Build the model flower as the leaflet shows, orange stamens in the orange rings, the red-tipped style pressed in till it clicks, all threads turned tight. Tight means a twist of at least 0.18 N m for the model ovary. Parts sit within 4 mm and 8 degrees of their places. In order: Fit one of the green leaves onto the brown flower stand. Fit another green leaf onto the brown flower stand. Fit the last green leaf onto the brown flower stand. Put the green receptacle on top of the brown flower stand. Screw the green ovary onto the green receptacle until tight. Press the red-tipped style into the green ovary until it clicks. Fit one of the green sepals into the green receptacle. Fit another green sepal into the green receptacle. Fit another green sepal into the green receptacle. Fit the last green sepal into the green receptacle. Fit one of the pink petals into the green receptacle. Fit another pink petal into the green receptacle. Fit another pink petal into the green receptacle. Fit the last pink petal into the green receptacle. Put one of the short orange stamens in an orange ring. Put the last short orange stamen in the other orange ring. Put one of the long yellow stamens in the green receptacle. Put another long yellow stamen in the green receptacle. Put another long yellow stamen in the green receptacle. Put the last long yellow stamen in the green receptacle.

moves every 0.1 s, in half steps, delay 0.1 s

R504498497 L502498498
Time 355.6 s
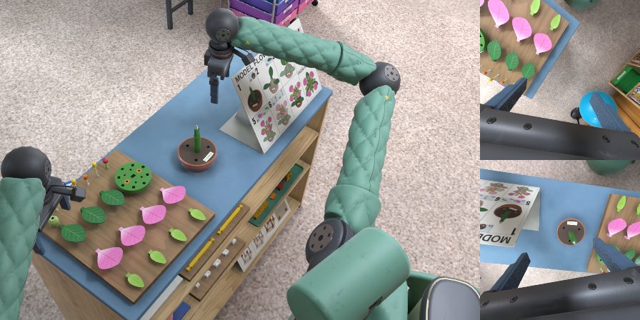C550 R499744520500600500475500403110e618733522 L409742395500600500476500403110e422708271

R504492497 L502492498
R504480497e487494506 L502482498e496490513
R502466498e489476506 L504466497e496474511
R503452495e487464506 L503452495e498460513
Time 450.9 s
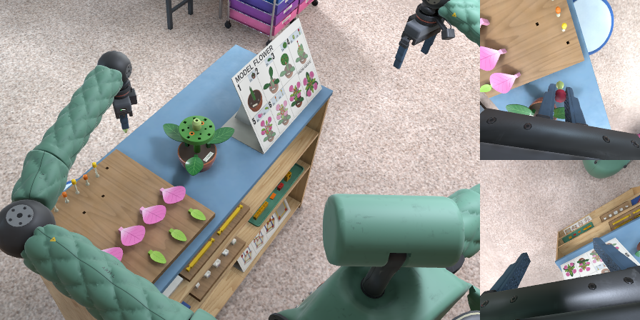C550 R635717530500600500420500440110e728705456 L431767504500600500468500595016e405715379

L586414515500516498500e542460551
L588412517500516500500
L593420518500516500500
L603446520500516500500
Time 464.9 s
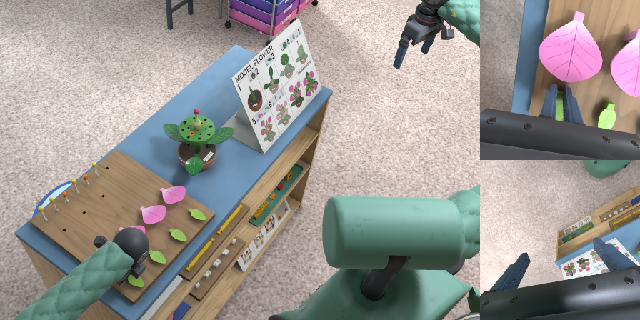C550 R634717530500600500420500440110e728706457 L439814404482597513558500581012e387738290

L500470498
L500456498e498480502
L500436498e498470500
L500414500e501466504
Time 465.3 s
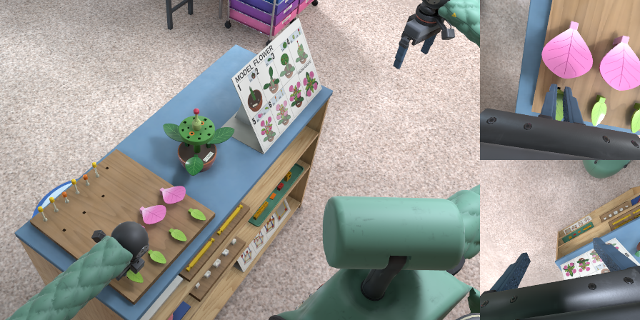C550 R635717529500600500420500440110e728706457 L440806404482597513558500581012e387735289

L503396508500496500500e499462514
L514394534500490500500e493458554
L526404562500482498500e491458597
L534424589498470498500e492462636
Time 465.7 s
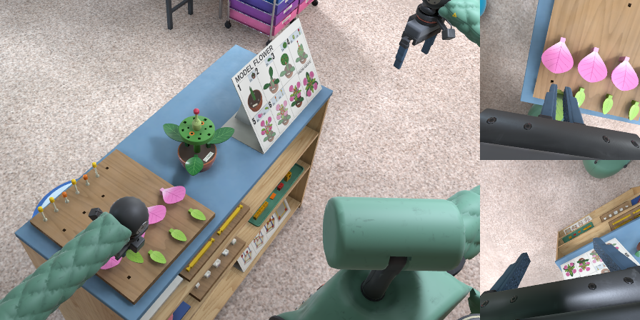C550 R635716529500600500420500440110e728706457 L442785410481597512554500584012e386726293

L539438603500462498500e501464652
L542448606500458500500e509464653
L544446606502454500500e519466651
L545448602502452500500e528468645
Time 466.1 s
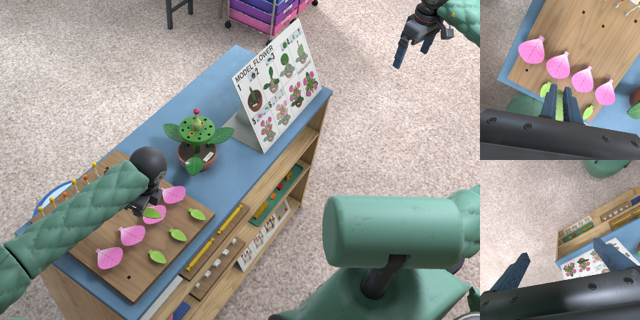C550 R634717530500600500420500440110e728706457 L450772432480598505527500596012e387718323

L543446604502452498500e538468644
L541446604502454498500e542468631
L544448606502454498500e550470629
L543450604500454500500e555472624
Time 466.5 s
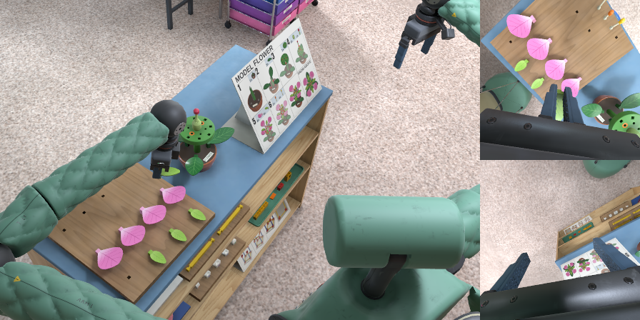C550 R635717530500600500420500440110e728706457 L460761456480598498491500600012e394710352

L544448606502452500500e560474619
L544446606502452500500e567470614
Re494508511 L544448606502454500500e578440604
L543448604504454499500e585438600
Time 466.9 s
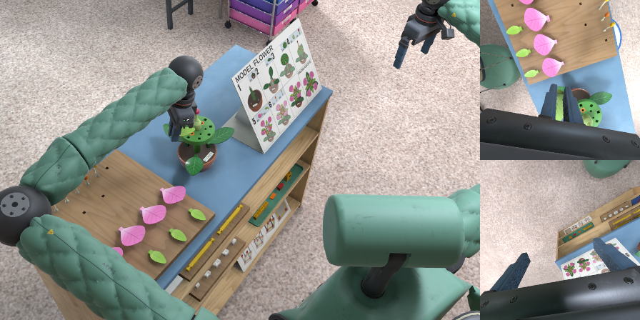C550 R635717530500600500420500440110e728706457 L469751480483598491457501590012e406703376

L543446604504454499500e587460600
L544458608504454499500e592484605
L544472610504456499500e596496605
L541510604502462500500e591520599
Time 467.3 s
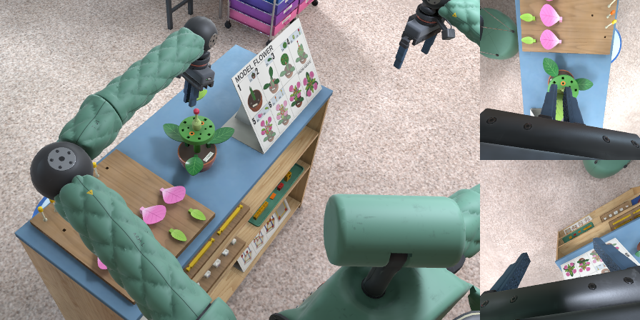C550 R635717529500600500420500440110e728706457 L479741504487598487428500570012e424692396

L537548595502470500500e583542591
L526584566504480499500e557558569
L512602534504488499500e531564545
L502600512e514564530
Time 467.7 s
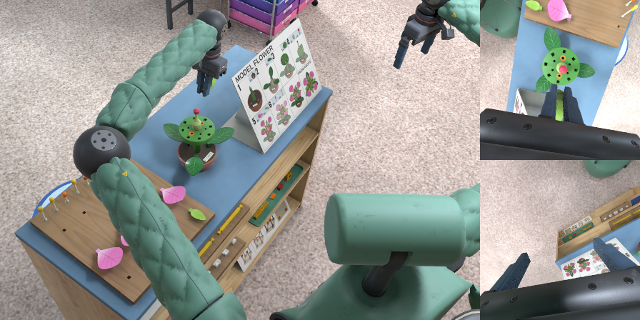C550 R635717530500600500420500440110e728706457 L487753522490598485416500554012e439698413

L498584500e508554521
L499562496
L501546496
L501530496
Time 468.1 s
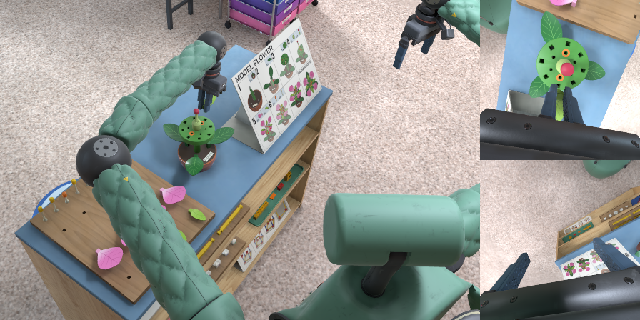C550 R634717529500600500420500440110e728706457 L487770523491599486415500553012e439707415

L499518496
L497506496
hold
hold
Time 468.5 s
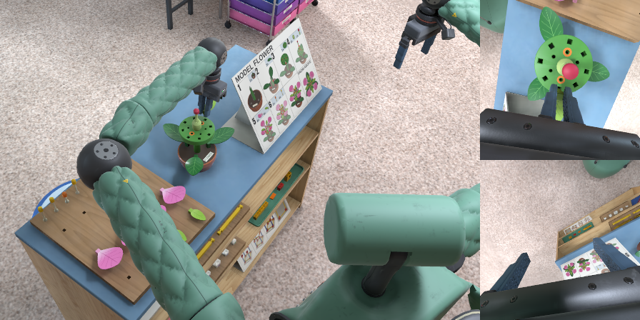C550 R635717530500600500420500440110e728706457 L487775523491599486415500553012e438710415

hold
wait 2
L500504498
L499512496
L499514496
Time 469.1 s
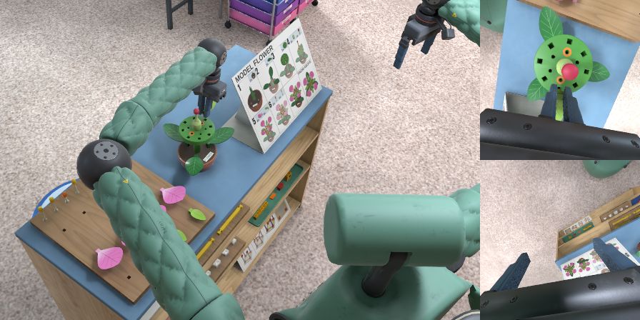C550 R635717530500600500420500440110e728706457 L487775523491599486415500553012e438711415

L499512496
L499512496
L500512498
L500510498
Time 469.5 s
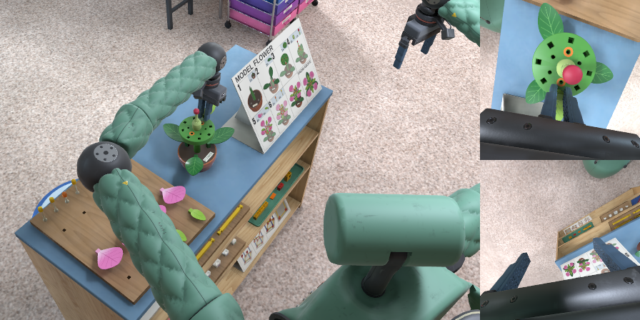C550 R635717530500600500420500440110e728706457 L487779523491599486415500553012e438713416

L499508496e517508517
L499504496
L500500498500500500500
hold
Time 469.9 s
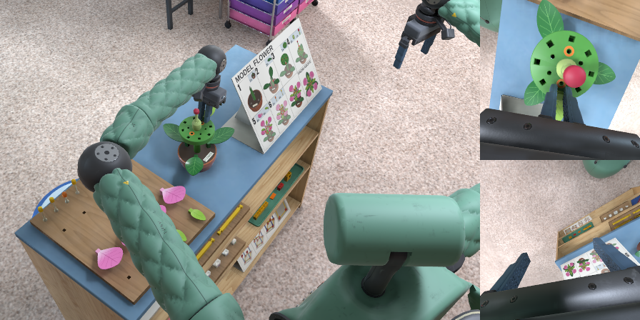C550 R635717530500600500420500440110e728706457 L487781523491598485415500553012e438713416

hold
hold
L499496496500500500510
L499496496500500500507
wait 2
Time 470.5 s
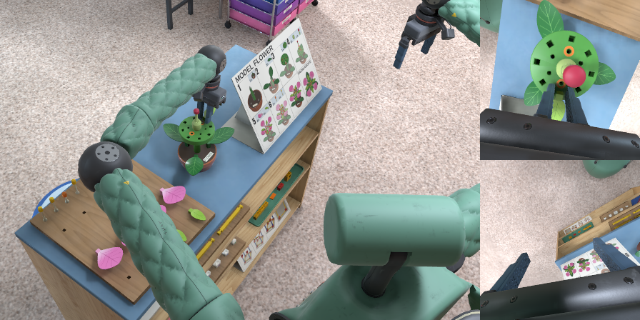C550 R635717530500600500420500440110e728706457 L487781523491598485415500553022e438713416

L501492496
L501486496
L500472498
L500456498
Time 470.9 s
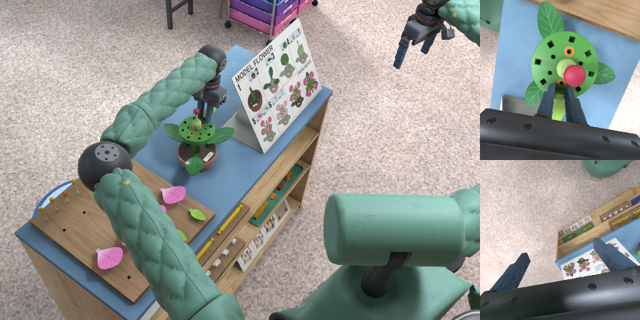C550 R635717530500600500420500440110e728706457 L487780523491598485415500553019e438713416

L499436496
L499414496e519464507
L499394492500502500505e521452504
L497380484500504500500e518448501
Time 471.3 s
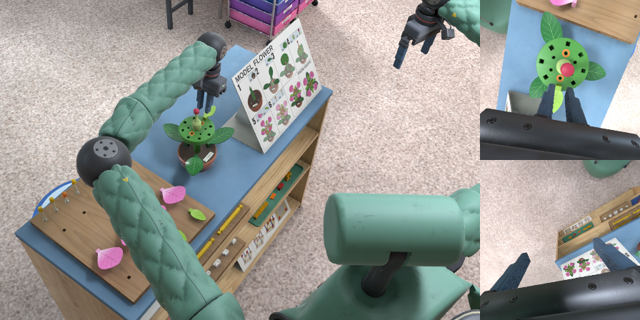C550 R635717530500600500420500440110e728706457 L487767523491598485415500553019e439706415

L487384464500512500500e499450484
L478402433500522500500e473456464
L467440406498534500500e450474446
L460478389498544500500e430494429
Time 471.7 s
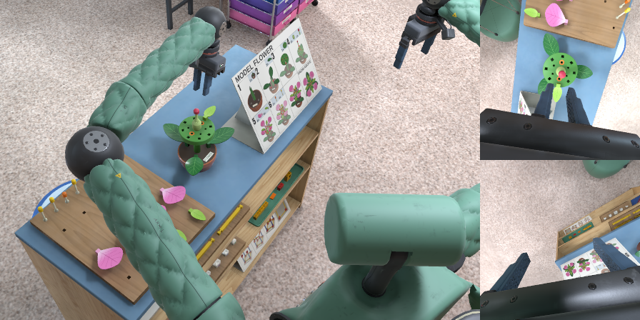C550 R635717530500600500420500440110e728706457 L484744515489598486420500560024e435694408

L459516385498550500500e426514426
L462546389498552500500e428528428
L465562397498554502500
L467566396498554502500
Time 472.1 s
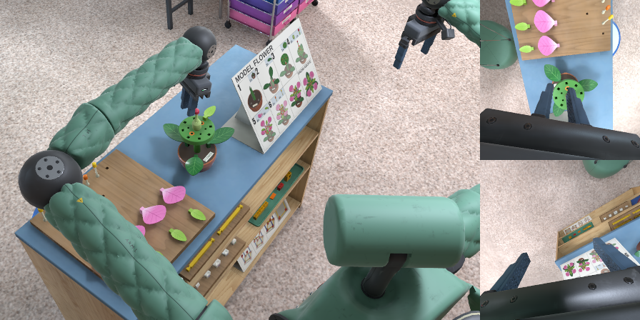C550 R634717529500600500420500440110e728706457 L476745492484598491447499585024e418694389

L467566394498554500500
L465564395498554500500e443540419
L465562397498552500500e448536416
L465562397498552502500e452540413
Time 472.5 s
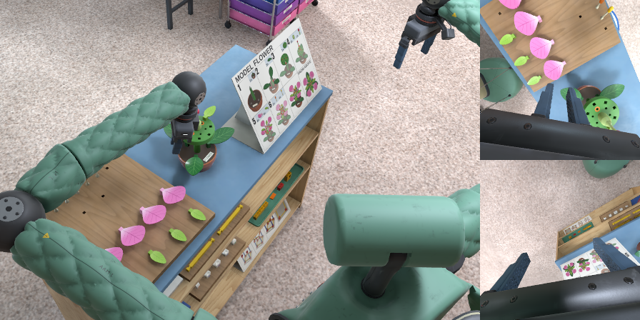C550 R635717530500600500420500440110e728706457 L468760470480598498485499599024e403702370

L465564397498552502500e453548407
L465564397498552500500e458548402
L467564394500552500500e462544391
L467564394500552502500e467542386
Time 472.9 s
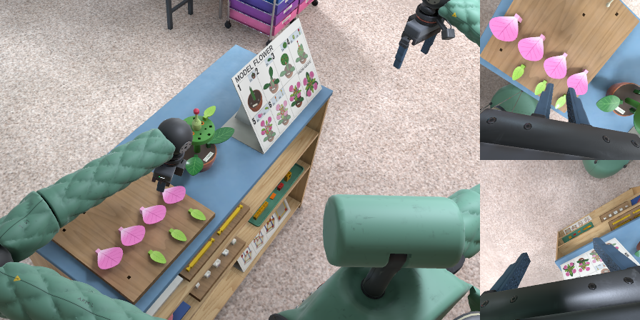C550 R635717529500600500420500440110e728706457 L461774448480598505524500597024e392711348

L468568400500544502500e474544391
L472576412500532500500
L480578436500520500500
L490578465498510500500
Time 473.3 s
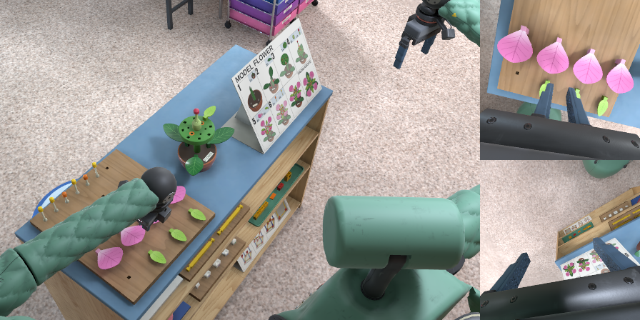C550 R635716529500600500420500440110e728706457 L454790427482598512554500584024e386720322

L495568485
L499552494500500500500
L499536496
L499520496e499504508
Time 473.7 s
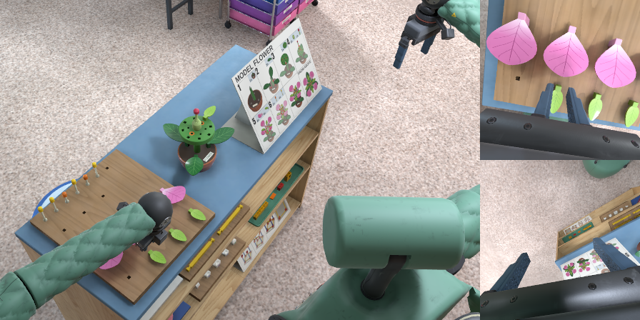C550 R635717530500600500420500440110e728707457 L453805423482598512558500581024e386728318

L499512496e499500508
Le499506506
hold
hold
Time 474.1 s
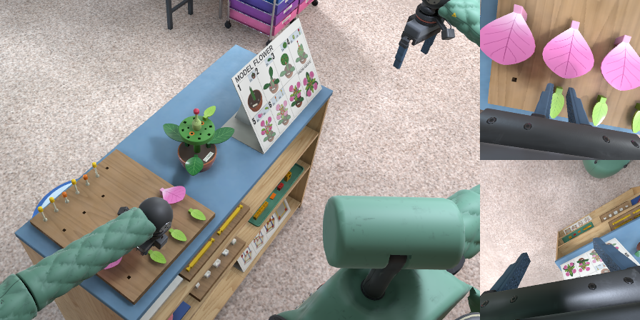C550 R635717529500600500420500440110e728706457 L453808422482598512558500581024e386729319

hold
L500508498
L500520498
L500524498
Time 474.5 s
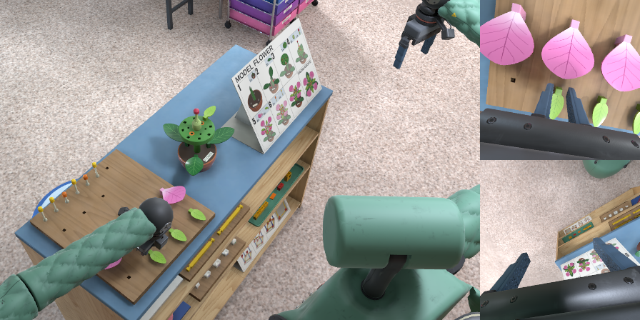C550 R635717529500600500420500440110e728706457 L453810423482598512558500581024e386730319

L500520498
L500516498
L500510498
L499506496
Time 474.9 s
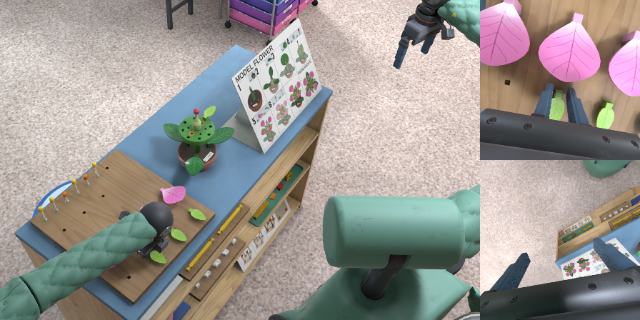C550 R634717530500600500420500440110e728706457 L452814423482598512558500581024e386733320

L499502496500502500476
hold
hold
hold
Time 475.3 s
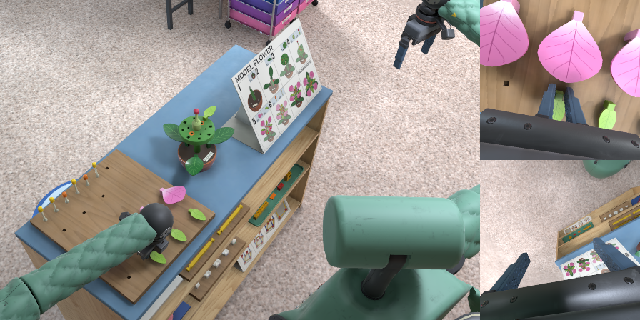C550 R635717529500600500420500440110e728706457 L452815423482598513559500581012e386733320

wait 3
L500490498
L500482498
L500478498
L500472498e501484506
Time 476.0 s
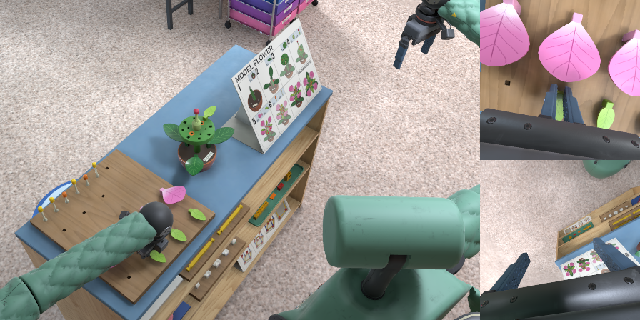C550 R635717530500600500420500440110e728706457 L452814423482598512559500581012e386732319

L500456498e498476498
L502436498e500472498
Re494508511 L500412500500496500500e500460500
L501396506500490498500e503452508
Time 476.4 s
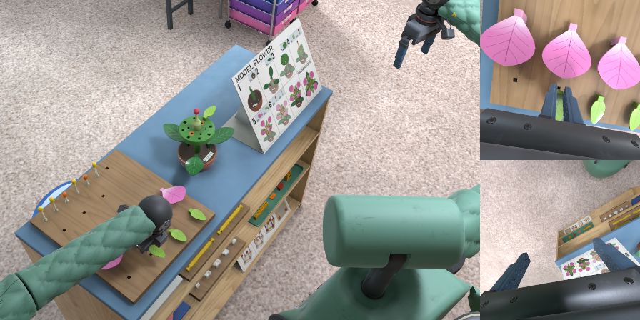C550 R634717530500600500420500440110e728706457 L452804423482598513559500581012e386728318

L506394533500472498500e509450549
L511404559500452500500e514450587
L514424575500438500500e519456606
L516440576500428498500e523464608
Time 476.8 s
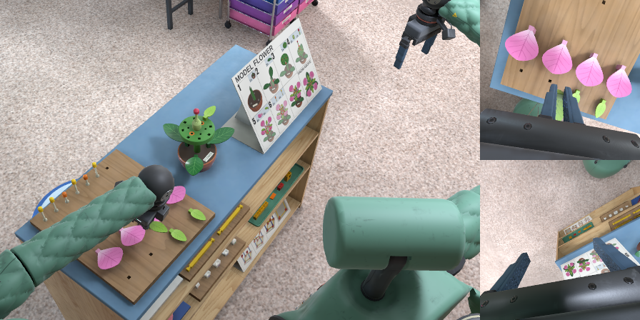C550 R635716529500600500420500440110e728706457 L454783430481598509541500591012e387716326

L515450570500424498500e527472603
L514448569500422500500e530474600
L514450567502424500500e533472592
L516452568502422500500
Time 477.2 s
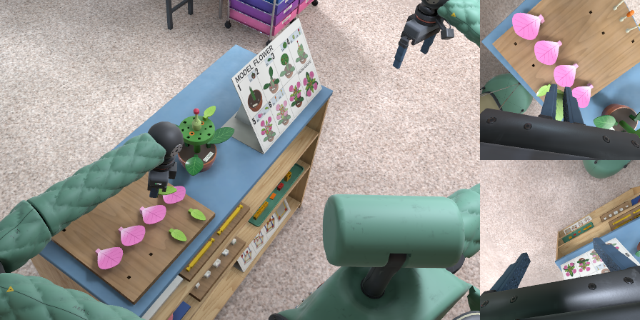C550 R634717530500600500420500440110e728706457 L457771446480598497486500599012e392709347

L517452570502422500500
L517450570502422500500
L517450570502424500500e540476576
L517452570502424500500e541474572
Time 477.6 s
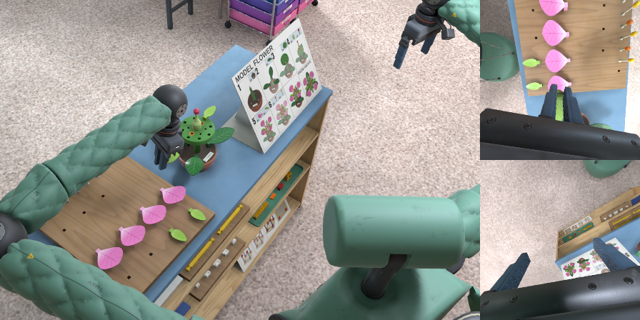C550 R635717530500600500420500440110e728706457 L461761462485598487433500574012e399703363

L517452570502424500500e541478568
L517450570502424500500e542480566
L517452570502424500500e544480561
L517452572502422500500e546480561
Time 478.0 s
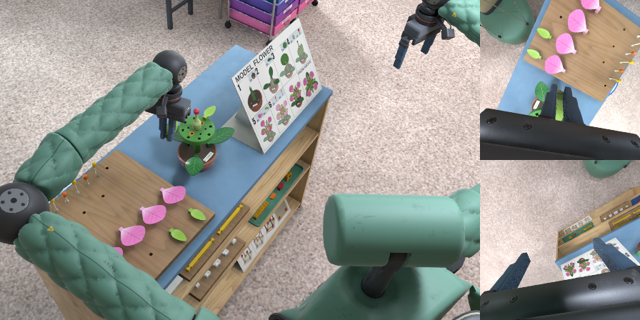C550 R635717530500600500420500440110e728705457 L464751478495598481403500526012e408697376

L517452572502424500500e548480561
L517456574504424499500e549480560
L519470580504422501500
L520488586502422502500
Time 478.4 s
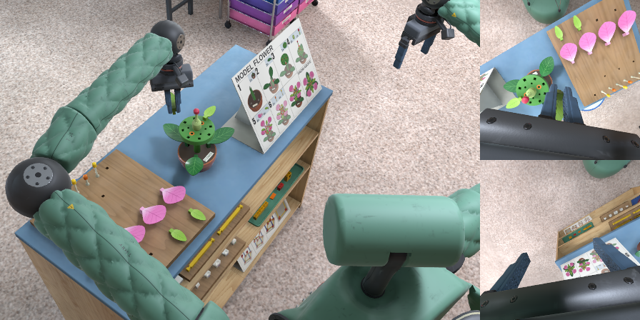C550 R635717530500600500420500440110e728706457 L468741495506598482405500469012e417691387

L520522588502428502500
L518556586502434502500e551532570
L512588565502450500500e537546556
L507602537504470499500e517556540
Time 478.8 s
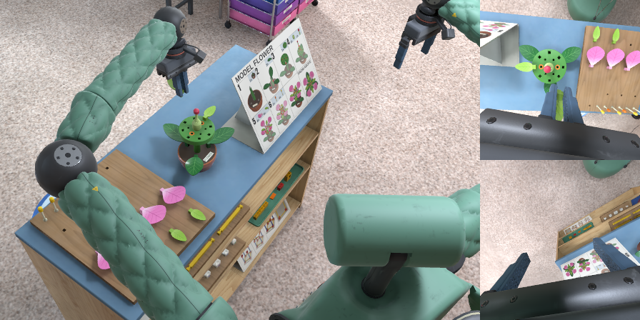C550 R635717530500600500420500440110e728706457 L473746515513598488436499423012e427693400

L502598512e507554529
L500582498502496502500e504550522
L499562494e506544519
L501544496e510532521
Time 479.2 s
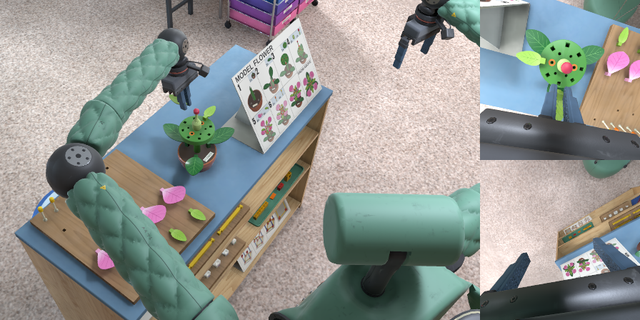C550 R634717529500600500420500440110e728705457 L473766520515599491447500415012e427702403

L500530498
L500518498
L499508496
hold
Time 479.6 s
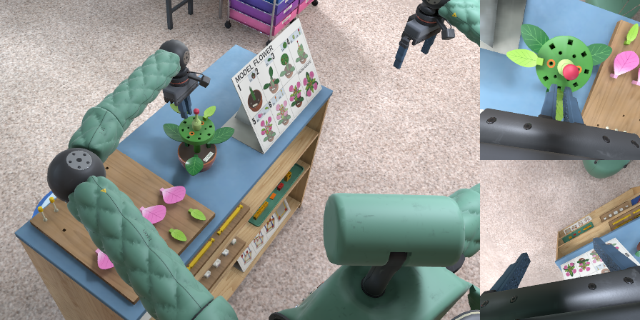C550 R635717530500600500420500440110e728705457 L474774520514599491447500415012e427706404

hold
hold
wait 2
L499504496500500498500
L499510494
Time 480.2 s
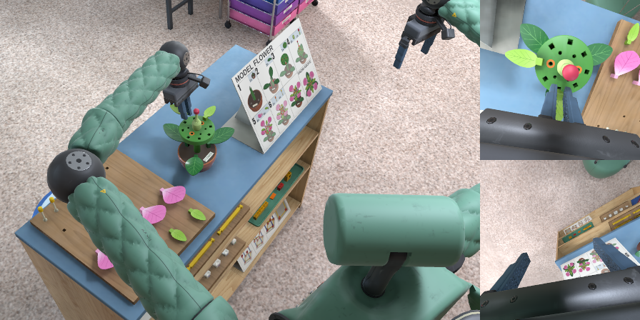C550 R635717530500600500420500440110e728706457 L474775520514599491447500415012e426706404

L499512496
L499512496
L499512496
L499512496
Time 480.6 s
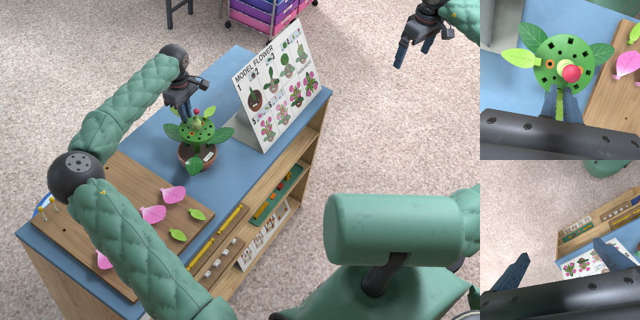C550 R634717530500600500420500440110e728706457 L474777520515598491447500415012e426708404

L500512498
L500510498
L500504498
L499500496
